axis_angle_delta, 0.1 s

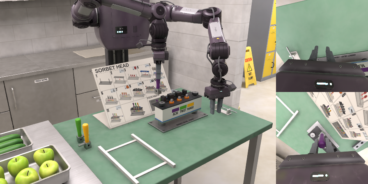R 422 56 237, 0 -1 -100, -93 36 0, 22. L 561 290 73, 0 -1 -100, 0 -100 1, 26. Base. Camera 1497 -428 604, -88 31 -36, 34 94 -2

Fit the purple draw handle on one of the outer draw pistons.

right position: 0.4 3.5 0.6; rotation: 0.04 -0.04 -1.00 7.0; gripper: 1.0
left position: 0.0 0.0 0.0; rotation: 0.98 -0.18 0.03 0.1
base: 0.0 0.0 0.0
